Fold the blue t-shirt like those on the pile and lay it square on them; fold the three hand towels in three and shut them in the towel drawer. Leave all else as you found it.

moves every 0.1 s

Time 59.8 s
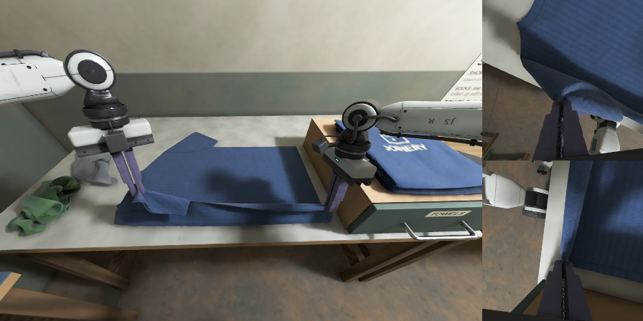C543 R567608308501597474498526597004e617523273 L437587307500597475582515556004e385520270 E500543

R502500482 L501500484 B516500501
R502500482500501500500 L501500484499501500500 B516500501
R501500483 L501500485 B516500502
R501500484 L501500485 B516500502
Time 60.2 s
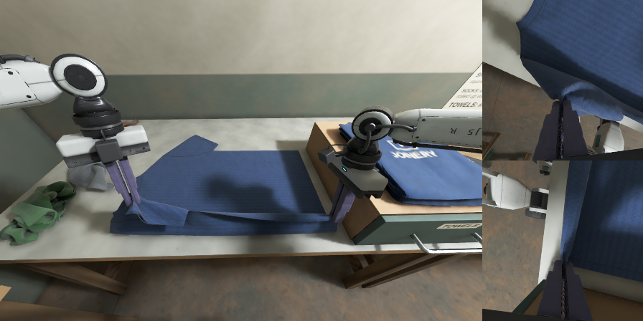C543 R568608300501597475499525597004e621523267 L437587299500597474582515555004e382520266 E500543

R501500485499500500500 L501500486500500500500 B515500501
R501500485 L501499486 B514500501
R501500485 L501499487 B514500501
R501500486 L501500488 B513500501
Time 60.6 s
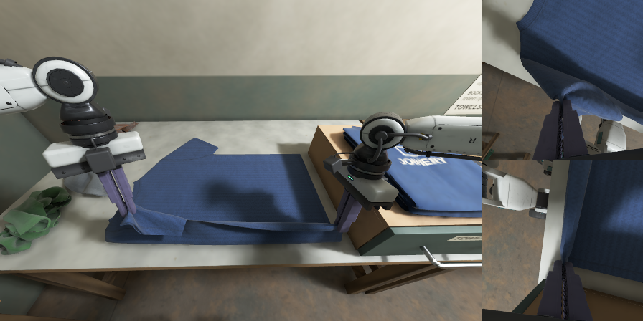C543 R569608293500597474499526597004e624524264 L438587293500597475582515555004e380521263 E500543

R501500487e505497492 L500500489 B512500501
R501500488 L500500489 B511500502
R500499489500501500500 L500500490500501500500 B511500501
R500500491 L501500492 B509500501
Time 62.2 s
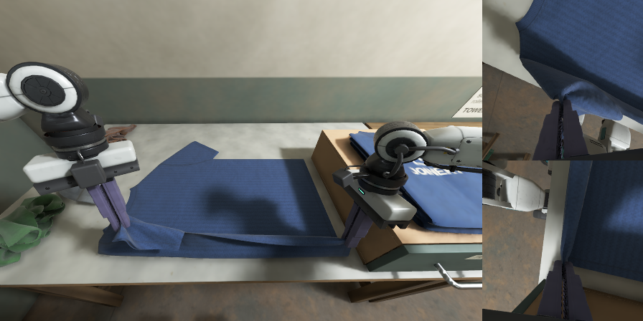C543 R569608285500597474500526597004e628524259 L438587286500597474583515554004e377522260 E500543

hold
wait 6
R500500502499500500500 L500501505499500500500
R500501505497500500500 L500503510498500500500
R500502508495500500500 L501505516497500500500
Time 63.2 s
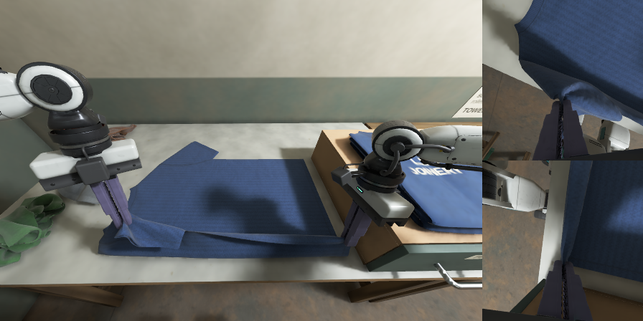C543 R569608286500596472500528596004e627524261 L438587288500596473583515554004e378522262 E500543

R500502509495500500500 L501506520497500500500
R500502509495500500500 L501507522497500500500
R501503510494500500500 L501508521497500500500
R500503509494500500500 L501509521497500500500
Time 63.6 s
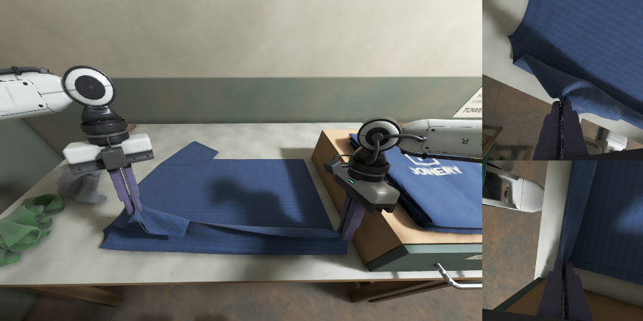C543 R569609290500593464500536593004e623524266 L439590297500595467583518553004e383523269 E500543

R500503509494500500500 L501509521498500500500
R500503508495500500500 L501509520497500500500
R500504508495500500500 L501510519497500500500
R501504508494500499500 L501510519497500500500
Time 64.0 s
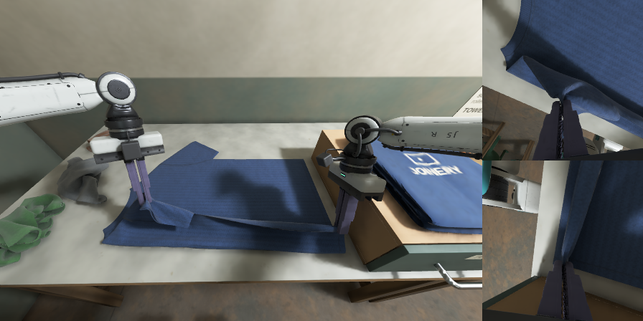C543 R569611294500590456499544590004e619526272 L439595306500593462583521552004e389525276 E500543

R500503508494500499500 L501511519497500501500e516503515
R500504507495500500500 L501511518498500501500e516503514
R500504507496500500500 L501512518498501500500e515504512
R500504506496500500500 L501512518498501500500
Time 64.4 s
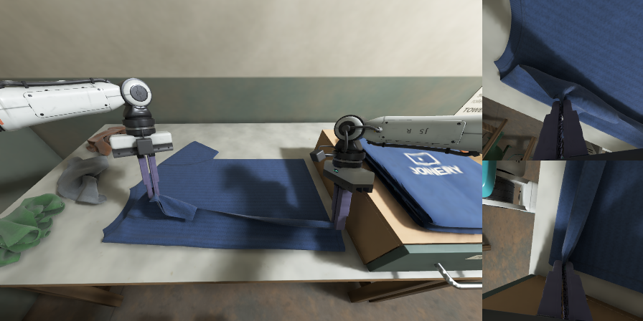C543 R569612297500586449500551586004e614528277 L440599314500591458583523551004e396527283 E500543

R500504506496500500500 L500513517498500500500
R500505506495500500500 L500515517498500500500
R500505506495500500500 L501515517498500500500
R500506506496500500500 L501516516498500501500
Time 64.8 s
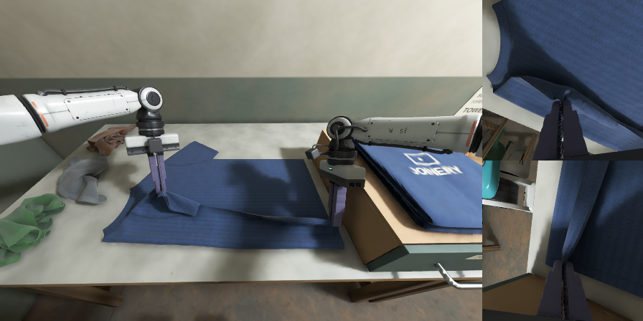C543 R569614300500582442500558582004e610531281 L440606322500589454583525550004e404532288 E500543

R500506505496500500500 L501517516498500501500
R500505505496500500500 L501517516498500500500
R500505505496500500500 L501517515498500500500
R500505504497500500500 L500514512
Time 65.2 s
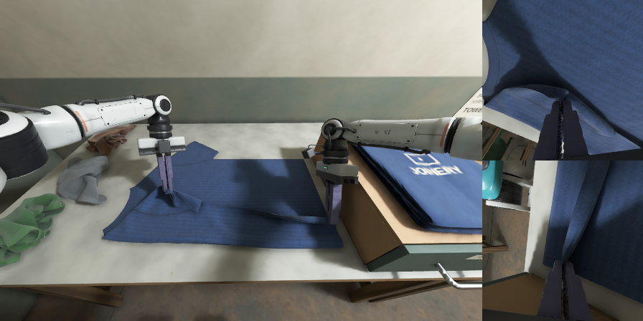C543 R569617302500578437500563578004e605534285 L441613329501587451583527549004e415538294 E500543

R500504503498500499500 L500510508499500501500
L500505504
hold
hold
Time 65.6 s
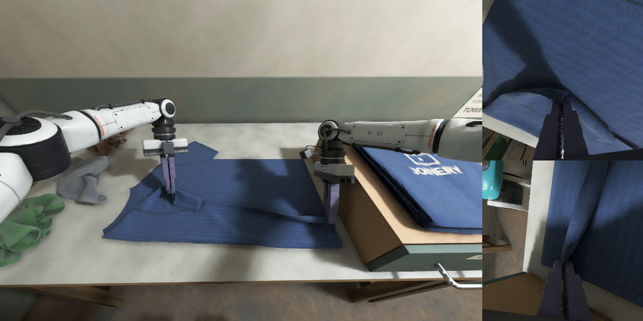C543 R569618303500577436500564577004e603535286 L441616331500586450583528548004e419541295 E500543

hold
hold
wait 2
L500496497
L500491493
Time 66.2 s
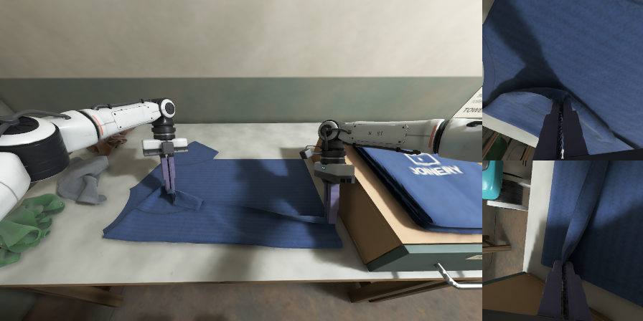C543 R569618303500577436500564577004e603535286 L441615330500586450583528549004e418540295 E500543

L499486490
L499483487
L500482485e482485491
L500482484e483483490
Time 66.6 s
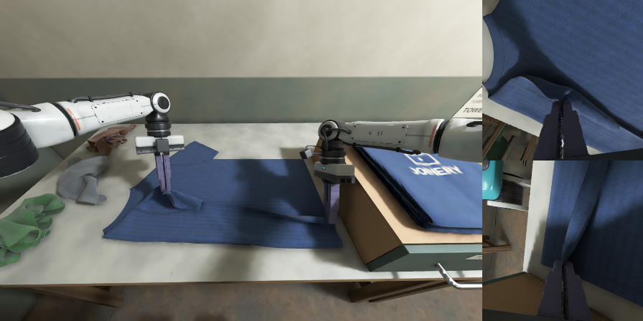C543 R569618303500577436500564577004e603535286 L441609325500587450583528549004e410535292 E500543

L499482483e484487491
L499483483
L499483483
L499483482
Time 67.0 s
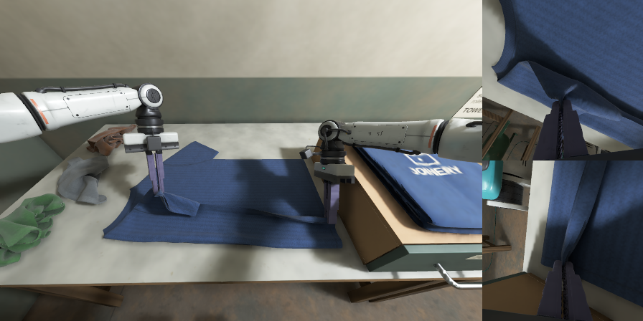C543 R569618303500577436500564577004e603536286 L440601318500587450583528549004e403530287 E500543

L499482479498500500500
L499482477
L499482475498500500500
L499482475497500500500
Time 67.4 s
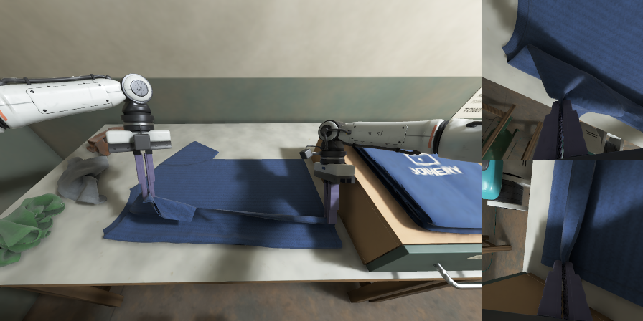C543 R569618303500577436500564577004e603535286 L440593308500586449583529548004e396526282 E500543

L498484477497500500500
L498487481497500500500e491492490
L499492487
L500496494497500500500
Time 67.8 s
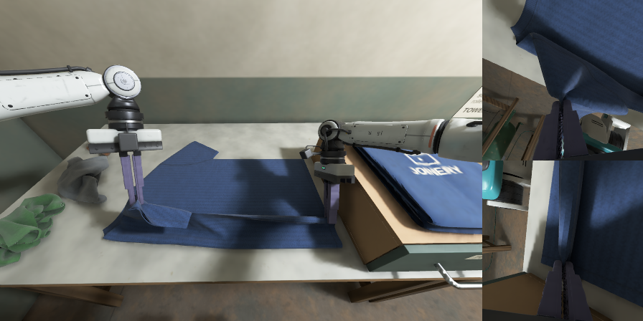C543 R569618303500577436500564577004e603535286 L439587299500584446583530547004e391523278 E500543

L500500501497500500500
L500504506497500500500
L501508512497501500500
L501511517497501500500
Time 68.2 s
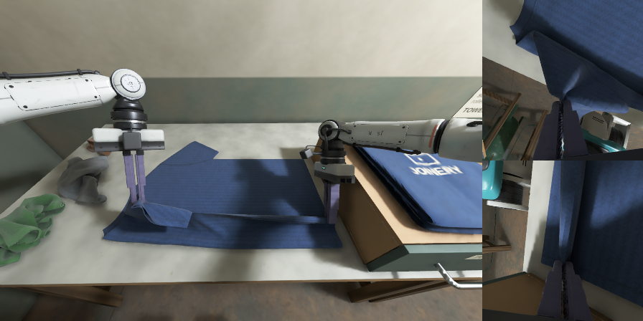C543 R569618303500577436500564577004e603535286 L439589302500582442583532546004e395525281 E500543

L501515523497500500500e520508516
L500517526498500500500e526504519
R500500500499500501500 L500516524499500501500e525503516
L501512519499500501500
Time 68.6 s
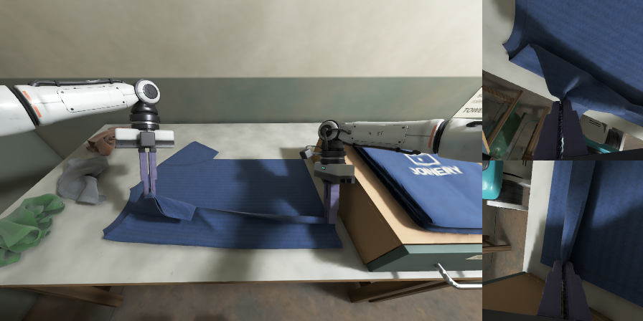C543 R569618303500577436500564577004e603536286 L440595311500579439583534544004e405528288 E500543

R500500500 L501507510
hold
L499500500501500500500
hold
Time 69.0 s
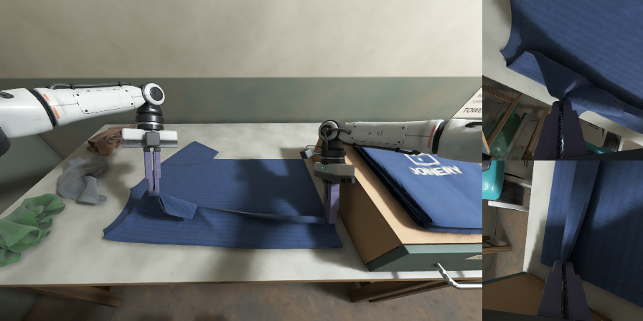C543 R569618303500576436500564576004e603536286 L440597315500579438583535544004e408529290 E500543

hold
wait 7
L500499499
L500495492
L500491482501500500500
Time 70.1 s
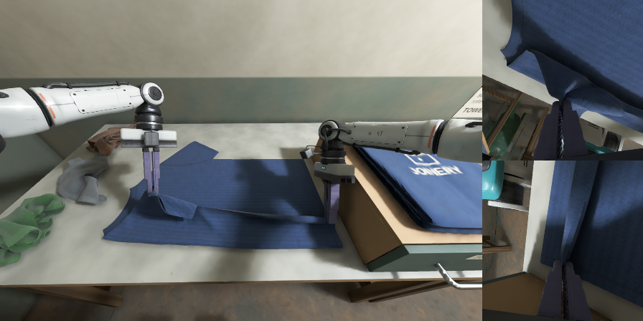C543 R569618303500576436500564576004e603536286 L440596313500579438583535544004e406528289 E500543

L499487473502500500500
L499485468
L500486469501500500500e478487481
L500489472501500500500
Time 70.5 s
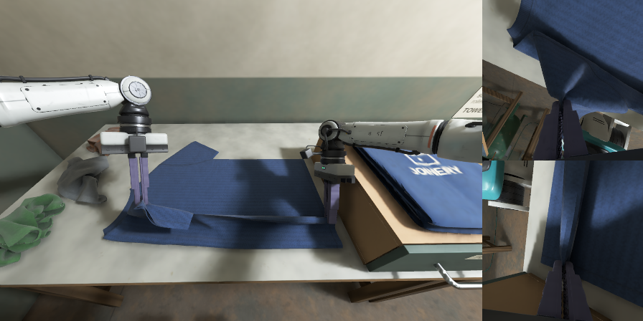C543 R569618303500576435500565576004e603536286 L439591300500581441583533545004e395523281 E500543

L499492476501500500500
L500494480501500500500
L500495485502500500500
L500496489
